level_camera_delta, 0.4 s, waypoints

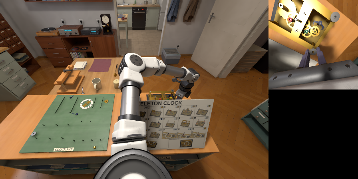R 310 570 453, -1 100 1, 70 0 71, 24. Base. Camera 662, 0 71 70, 100 0 0

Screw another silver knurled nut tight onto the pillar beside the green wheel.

R501511500500500500476 B500500500
